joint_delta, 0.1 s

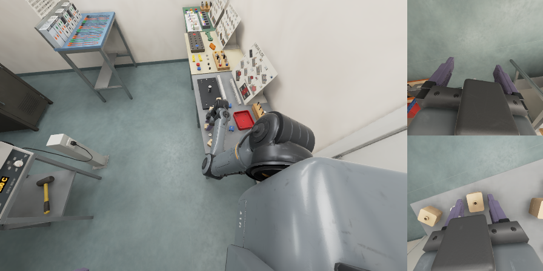R joints 22 -5 90 98 -17 -99 -86, 262 -590 888, 33 8 -94, 24 -97 0, 56. L joints 29 -2 13 75 -32 -106 20, 579 275 968, 0 0 -100, 0 -100 0, 94. Torso joints 558. Base. Head -77 60. Camera 174 -65 1674, 11 -48 -87, -98 -22 0

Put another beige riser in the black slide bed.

R495499502485499518499500 B500500500 E500500
